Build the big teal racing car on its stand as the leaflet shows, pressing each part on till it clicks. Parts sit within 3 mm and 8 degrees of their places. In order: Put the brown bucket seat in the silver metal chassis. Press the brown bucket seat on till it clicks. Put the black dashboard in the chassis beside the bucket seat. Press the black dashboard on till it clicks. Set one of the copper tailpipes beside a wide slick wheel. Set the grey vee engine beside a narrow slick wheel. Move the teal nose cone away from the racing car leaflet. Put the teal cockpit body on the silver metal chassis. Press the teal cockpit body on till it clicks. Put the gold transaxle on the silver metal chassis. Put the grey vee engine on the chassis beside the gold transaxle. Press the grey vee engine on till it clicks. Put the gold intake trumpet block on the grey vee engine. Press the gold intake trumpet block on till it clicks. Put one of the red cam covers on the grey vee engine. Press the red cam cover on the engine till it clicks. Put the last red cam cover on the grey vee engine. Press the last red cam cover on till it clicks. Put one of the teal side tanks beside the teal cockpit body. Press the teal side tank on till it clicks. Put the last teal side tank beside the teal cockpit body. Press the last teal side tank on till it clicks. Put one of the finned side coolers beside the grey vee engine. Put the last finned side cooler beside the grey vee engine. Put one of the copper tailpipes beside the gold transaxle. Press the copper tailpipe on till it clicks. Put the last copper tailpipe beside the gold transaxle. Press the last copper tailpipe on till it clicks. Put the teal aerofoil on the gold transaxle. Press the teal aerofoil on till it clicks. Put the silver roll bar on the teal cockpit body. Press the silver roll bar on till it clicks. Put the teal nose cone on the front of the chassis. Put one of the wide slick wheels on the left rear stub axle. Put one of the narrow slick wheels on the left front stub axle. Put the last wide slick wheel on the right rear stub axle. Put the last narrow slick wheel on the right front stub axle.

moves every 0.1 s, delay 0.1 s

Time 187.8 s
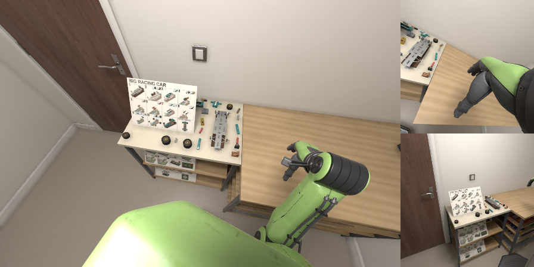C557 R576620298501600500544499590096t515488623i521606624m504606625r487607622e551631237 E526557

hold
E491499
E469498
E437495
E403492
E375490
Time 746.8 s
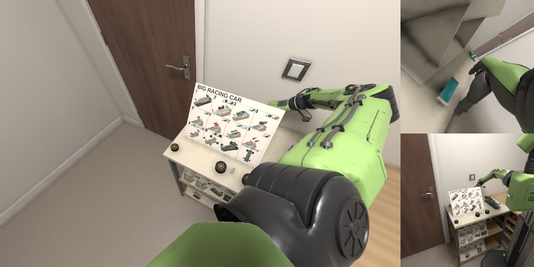C552 R591645389507596527406497535068t515490624i515603625m506543574r490540566e595558314 E462552

R495511497497507498500
R497506498
hold
R500500500500500499500
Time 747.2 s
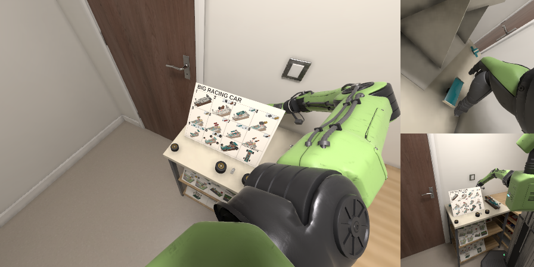C552 R590649388510597523409499541068t515490624i515603625m506543574r490540566e595558314 E462552

R500500500
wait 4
R499499500
hold
hold
hold
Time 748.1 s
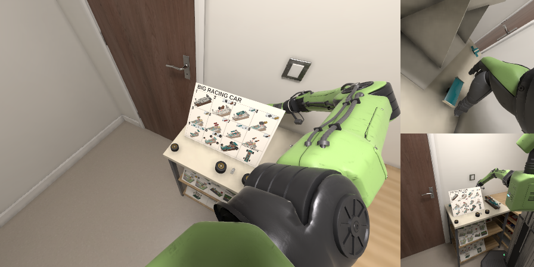C552 R590649388511597523409500541068t515490624i515603625m506543574r490540566e595557315 E462552

R500500500
R500506500e500507500
R499515500e500516500
R500523500e501522499
R500525501e500524499
R500522501e500523500
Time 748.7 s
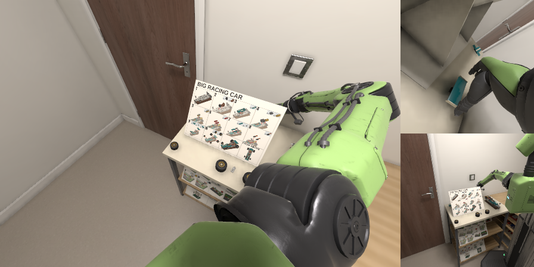C552 R590649388511597523409500541068t515490624i515603625m506543574r490540566e595559315 E462552

R500514500e500516500
R500505500
hold
hold
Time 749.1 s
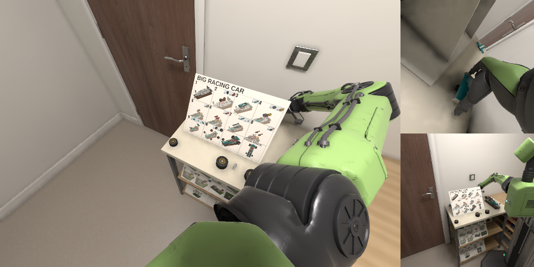C552 R590649388511597523409500541068t515490624i515603625m506543574r490540566e595557315 E462552

hold
hold
Rt500506501i500494501
hold
Rt500506500i500494500
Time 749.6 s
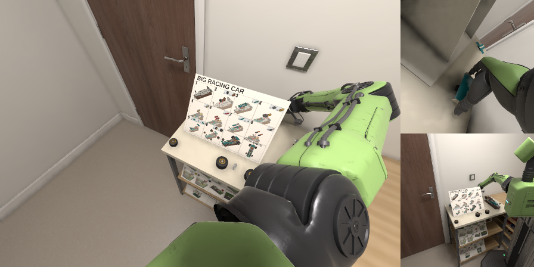C552 R590649388511597523409500541061t515495625i515597626m506543574r490540566e595557315 E462552

Rt500504500i500496500
Rt500503500i500496500
Rt500501500i500499500
Rt500508501i500492501m500500499r500500499
Rt500517501i500484501m500500497r500500497
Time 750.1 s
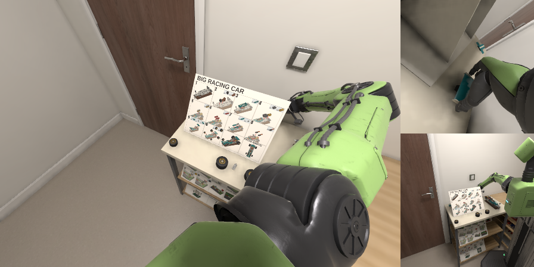C552 R590649388511597523409500541056t515498624i515594625m506543574r490540566e595557315 E462552

Rt500522501i501478501
Rm500500497r500500497
Rt501521500i501479500m500500497r500500497
Rm500500497r500500497
Rm500500497r500500497
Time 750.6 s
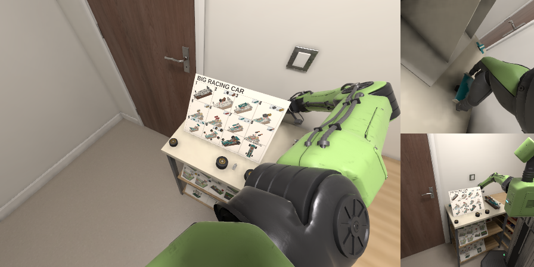C552 R590649388511597523409500541054t515500625i515593626m506544570r490540562e595557315 E462552

Rm500500497r500500497
hold
Rm500500497r500501497
hold
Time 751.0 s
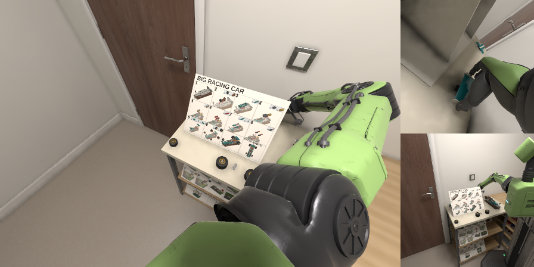C552 R590649388511597523409500541054t515499624i515593626m506544566r490540558e595557315 E462552

hold
Rm500501498r499501499
R500497500
R500491500e500492500
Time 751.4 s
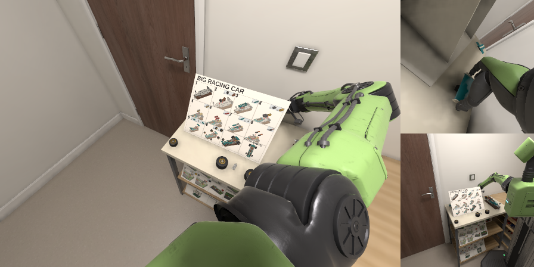C552 R590649388511597523409500541054t515499624i515593626m506544563r490542556e595557315 E462552

R499485500e500486500
R499480499e500481500
R499476499e500478500
R500471499e499476501
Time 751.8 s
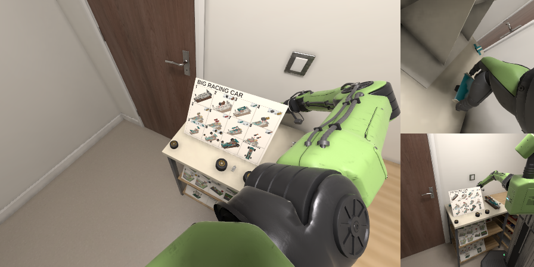C552 R590648388510597523409500541054t515499624i515593626m506545563r489542556e595557315 E462552

R500470499e499476501
R500474499e500477500
R499475498e500477500
R499476498e500477500
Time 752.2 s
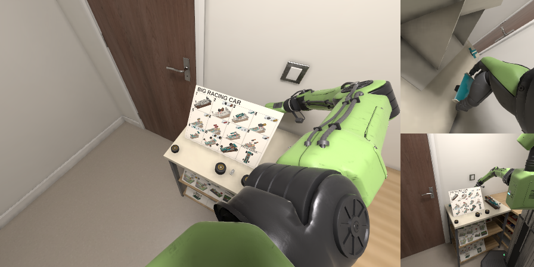C552 R590648388510597523408500540054t515499624i515593626m506545563r489542556e595557315 E462552

R499475498e500477500
R499474498e500477500
R500474499e500477500
R500475499e500477500
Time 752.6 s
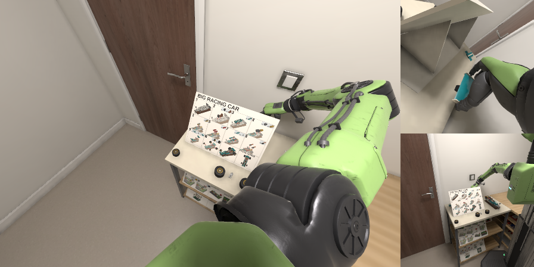C552 R590647388510597523408500540054t515499624i515593626m506545563r489542556e594557315 E462552

R499475498e500477500
R499476498e500477500
R499475498e500477500
R499475498e500477500
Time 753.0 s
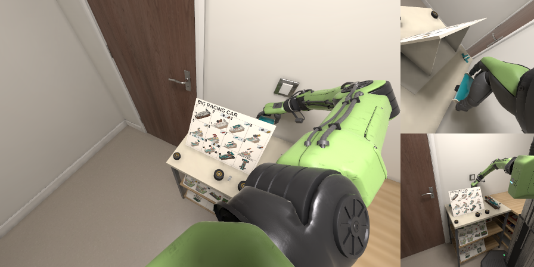C552 R590648388510597523408500540054t515499624i515593626m506545563r489542556e595557315 E462552

R499475499e500477500
R500475499e500477500
R500476498e500478499
R499480498e501479498
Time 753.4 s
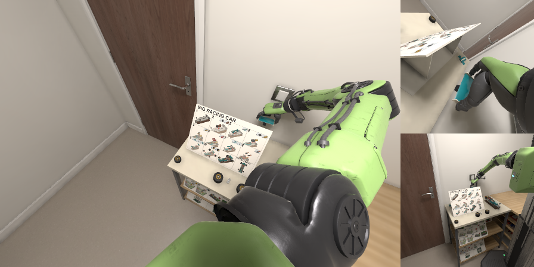C552 R590648388510597523408500540054t515499624i515593626m506545563r489542556e595557315 E462552

R499486499e501484498
R499492500e501491499
R500497500
Rt499522500r500501500
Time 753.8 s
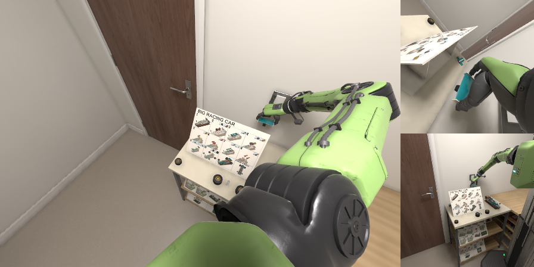C552 R590649388511597523409500541054t515499624i515593626m506545563r489542556e595557315 E462552

hold
hold
Rt501521500
R503501497
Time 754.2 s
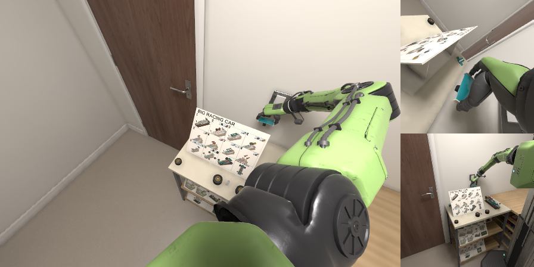C552 R590649388511597523409500541054t514500624i515593626m506545563r489543556e595557315 E462552

R511506492500501500500
R522512484
R531517476501501500500
R535519471501501500500
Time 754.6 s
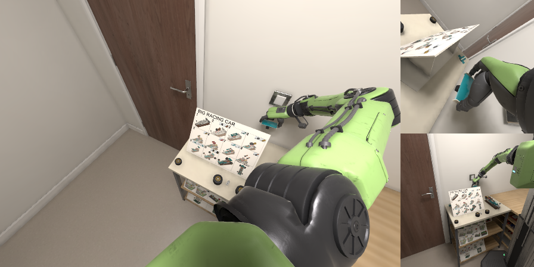C552 R598653382511597524409500542054t514500624i515593626m506545563r489543556e598561310 E462552

R534520468501502500500
R532520466
R531520465500502500500
R529519463t502521501
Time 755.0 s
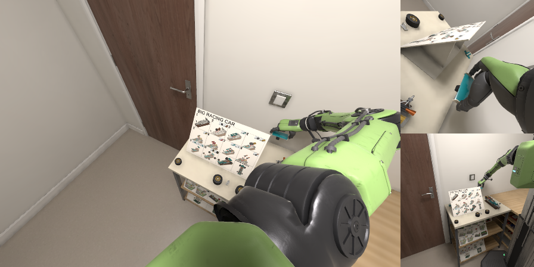C552 R612662368511596524410499544054t514500624i515593626m506545563r489543556e602569301 E462552

R528519462500502499500
R525518463
R520515467
R514511474500501499500
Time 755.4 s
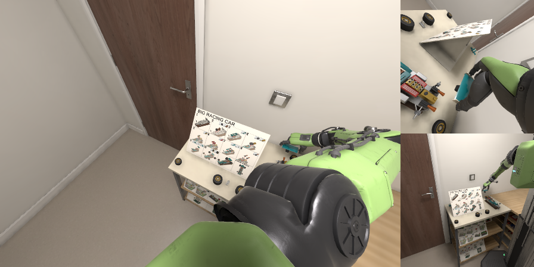C552 R622669354512596524411500545054t515500625i515593626m506545563r489543556e604576293 E462552

R510508481
R507505487
R503503494
hold
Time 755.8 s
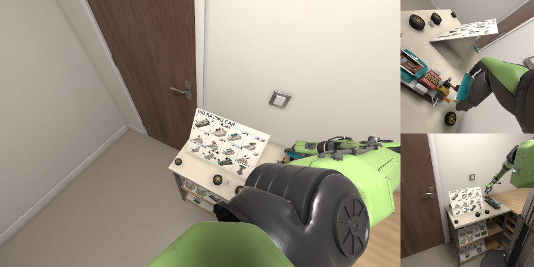C552 R626672348513596524411500546054t515500625i515593626m506545563r489543556e605578290 E462552

hold
hold
R500502500e500503501
R500508500e500509500
R500516500e500517500
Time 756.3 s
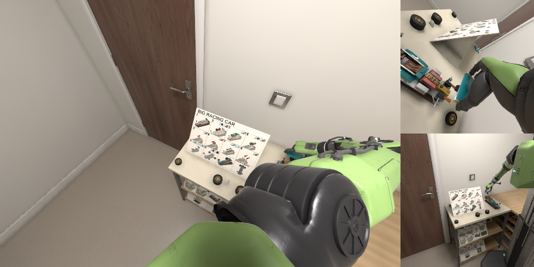C552 R626672348513596524411500546054t515500625i515593626m506545563r489543556e605578290 E462552

R500522500e500522500
R500523500e500524500
R500519500e500520500
R500510501e500512500
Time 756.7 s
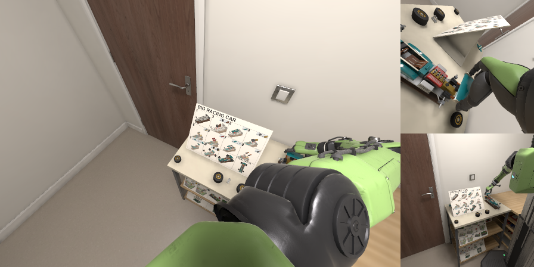C552 R626672348513596524411500546054t515500625i515593626m506545563r489543556e605578289 E462552

hold
hold
hold
hold
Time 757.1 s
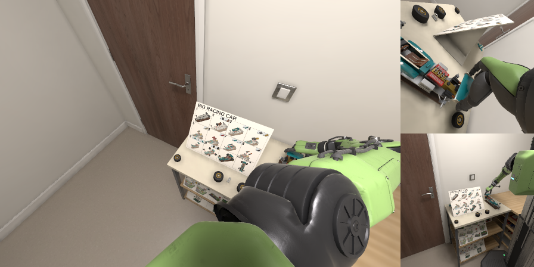C552 R626672348513596524411500546054t515500625i515593626m506545563r489543556e605578290 E462552

R500501498
hold
R500500498500500501500
hold
hold
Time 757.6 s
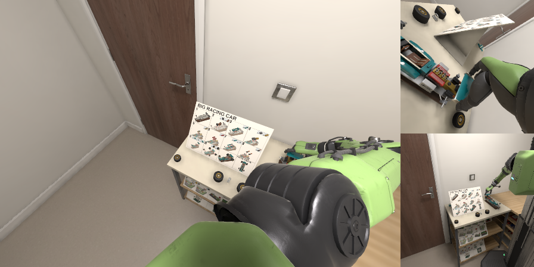C552 R626672347512596524411499546054t515500625i515593626m506545563r489543556e605578289 E462552

hold
R499501500
R499503500e500503501
R500505500e500505501
hold
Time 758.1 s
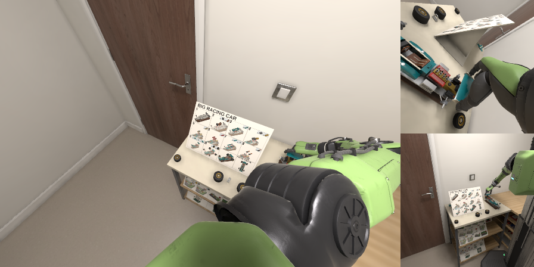C552 R625672347512596524411499546054t515500625i515593626m506545563r489543556e605579289 E462552

hold
hold
hold
Rt500511501i500490501
Rt501500500i500499500
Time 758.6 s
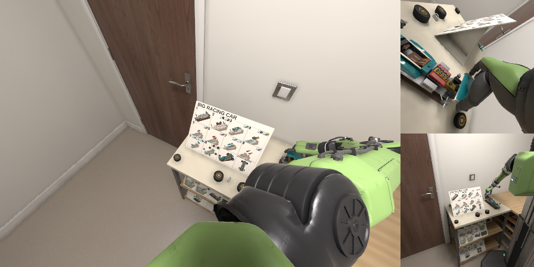C552 R626672347512596524411499546054t515499625i515593626m506545563r489543556e605578289 E462552

Rt500499500i500502500
Rt500497500i500503500
Rt499497500i500503500
Rt500493499i500507499m500499503r500499502
Rt500493499i500508499m500500506r500498506
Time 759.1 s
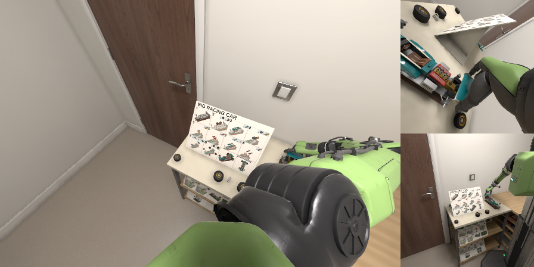C552 R626672347512596524411499546061t515495624i515597625m506545563r489543556e605578289 E462552

Rm500500506r501497507
Rm500500506r501498506
Rm500499505r500499504
Rm500499504r500500503
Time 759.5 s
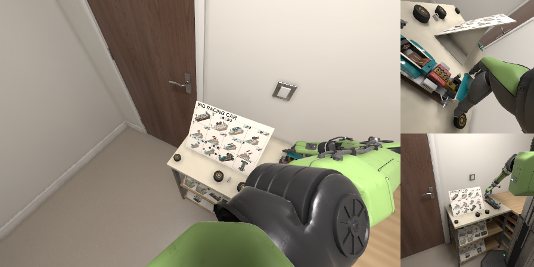C552 R626672347512596524411499546069t515489623i515603625m506544570r490540563e605578289 E462552

Rm500500503
hold
hold
Ri500502499
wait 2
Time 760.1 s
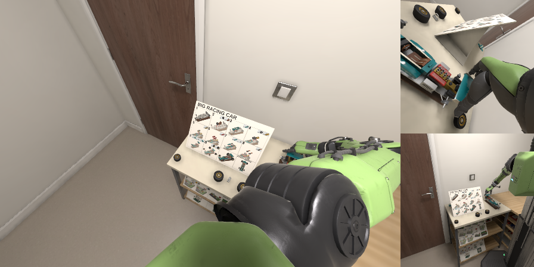C552 R626672347512596524411499546069t515489623i515602625m506544574r490540566e605578289 E462552

hold
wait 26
R500497500e500496500
R500491500e500491500
R499488500e500487500
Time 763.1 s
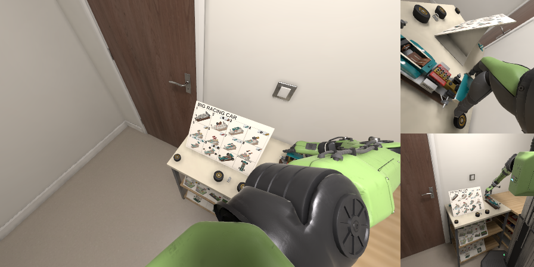C552 R626672347512596524411499546068t515489623i515600625m506544574r490540566e605577289 E462552

R499490500e500489500
hold
hold
hold
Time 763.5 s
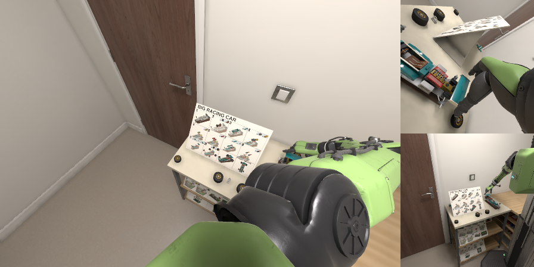C552 R626672347512596524411499546068t515489623i515600625m506544574r490540566e605578290 E462552

hold
hold
R500500500500500499500t500505501i500499500
R501500501t500514501i500491500
Rt500514501i500491500
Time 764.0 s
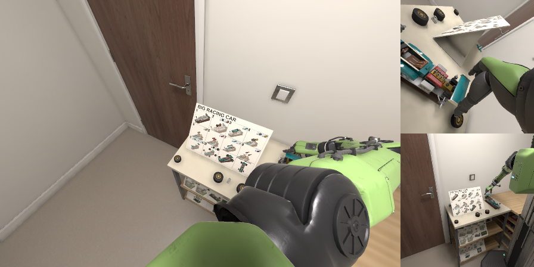C552 R626672348513596524411500546064t515492624i515598626m506544574r490540566e605578290 E462552

Rt500511500i500494499
Rt500510500i500493499
Rt500511500i500490500
Rt500511500i500489500
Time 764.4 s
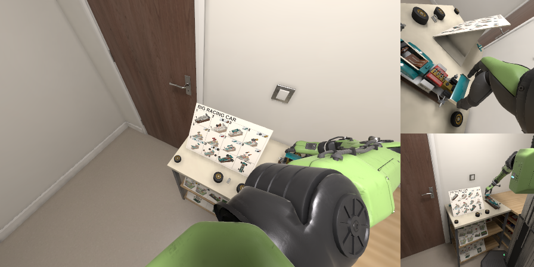C552 R626672348513596524411500546043t515507625i515587625m506544574r490540566e605578290 E462552

Rt500509500i500488500
Rt500509500i500488500
Rt500509500i500487500
Rt500509500i501487500
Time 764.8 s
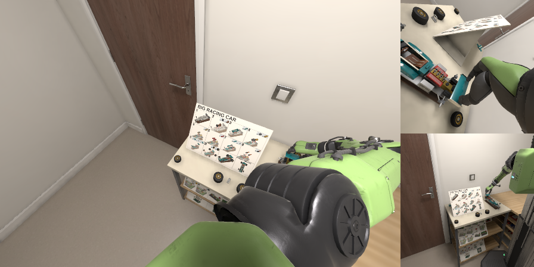C552 R626672348513596524411500546024t515519625i515572626m506544574r490540566e605578290 E462552

Rt500511500i501487500
Rt500511500i500493500
Rt500504499i500497499
Rt500506498i501491498m500500499r500500499
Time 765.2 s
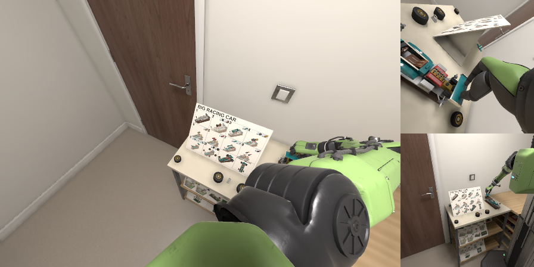C552 R626672348513596524411500546005t515532625i516559626m506544574r490540566e605578290 E462552

Rt500503500i500498500m500499500r500500501
Rt500505499i500496499m500500499r500501500
Rt501512497i502491496m500500497r500501498
R500501500t500501500i500500499m500501500r499500500
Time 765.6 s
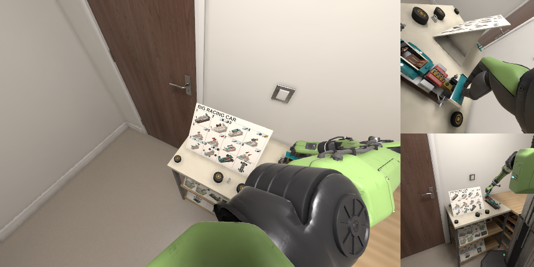C552 R626672348513596524411500546000t515536624i516554625m506543574r490540566e605578290 E462552

R500502500t501505499i501496499m500500499r500500499
R500503500t500499500i500501501m500500497r500500497
R500503500t501506498i501494498m500500497r500500497
R500504500t499497501i499505501m500500503r500499502
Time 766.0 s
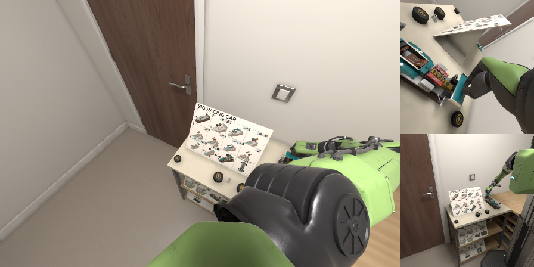C552 R626672348513596524411500546000t516539623i517552624m506544571r490541563e605578290 E462552

R500504500
R500504500i499505502m500500502r500500503
R500505500t500498501i499503501m500500501
R500507500500501500500t501505499i501497499m500500499r500501499
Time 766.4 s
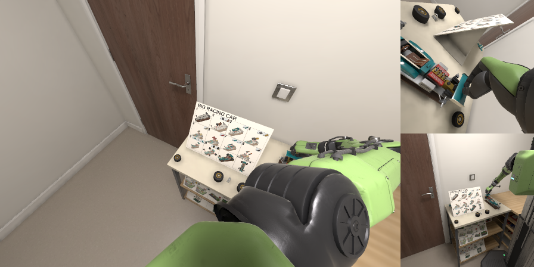C552 R626671348513596524411500546000t515538624i517554624m506544574r490540566e605578291 E462552

R500509500t501511497i501492497m500500497r500500497e500506498
R501501502500500500500e500500500
Rm500500497r500500497e500499500
Rt502509497i501493497m500500497r500500497
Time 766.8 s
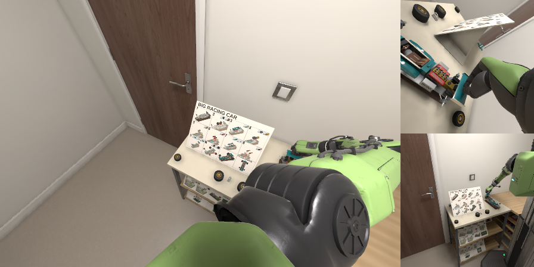C552 R627671349513596524411500546000t514541623i517552624m506544571r490540563e605577291 E462552

Rm500500497
R499501499500500500500m500500497r500500497
Rt502507497i501494498m500500497r500501497
R500495500t501504498i500497499m500500497e500495500
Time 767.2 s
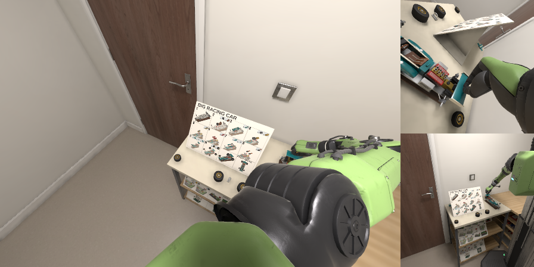C552 R626671348513596524411500546000t514541623i517552624m506544568r490540560e605578290 E462552

R500487500t501502499i500499500m500500497r500501498e500487500
R500480500t500495502i499505502m500500507r500499508e500480500
R499479499e500479500
R499506499t501497501m500500507r500499506e500501497
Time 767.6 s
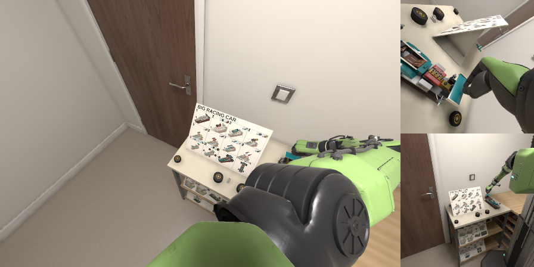C552 R626671348513596524411500546000t514539624i516554625m507543569r490540562e605576290 E462552

Rr500500502e500515500
Rm500500502
hold
R500498500
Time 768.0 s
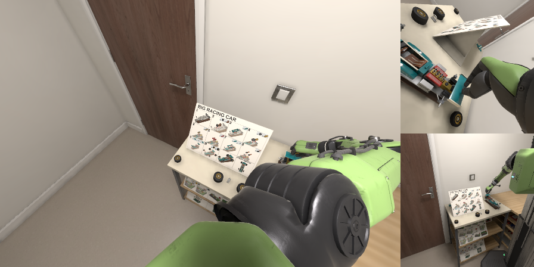C552 R626671348513596524411500546000t515537624i516557626m506544574r490540566e605577290 E462552

R499497499
R499492499e500493500
R500486500e500486500
R500484500e500483499
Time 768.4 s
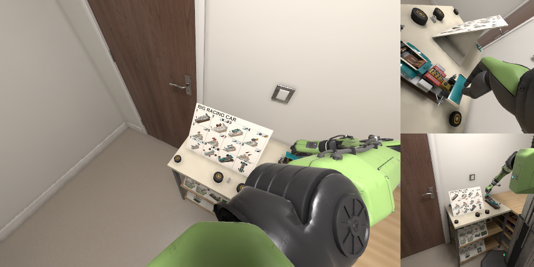C552 R626671349513596524411500546000t515537624i516557626m506544574r490540566e605576290 E462552

R499487499e500487499
R499494499
hold
hold
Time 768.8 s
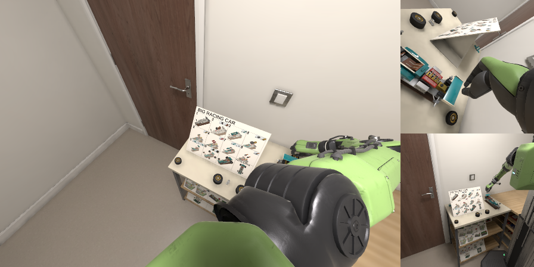C552 R626671348513596524411500546000t515537624i516557626m506544574r490540566e605578290 E462552

hold
hold
B500500498
B500500487
